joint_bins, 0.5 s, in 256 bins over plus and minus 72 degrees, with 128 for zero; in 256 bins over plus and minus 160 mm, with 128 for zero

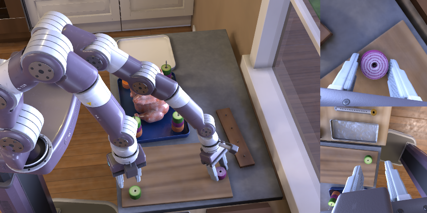R joints 3 1 38 117 0 24 60, 334 -203 1134, 0 0 -100, -89 -45 0, 40. L joints -12 106 -1 31 21 25 138, 628 29 832, 30 -22 -93, -59 -81 0, 51. Torso joints 906. Base. Camera 465 -837 2195, -4 65 -76, 100 7 0

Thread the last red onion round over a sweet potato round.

128 128 128 128 128 128 128 108 128 121 132 134 130 125 126 121 128 128 128 128
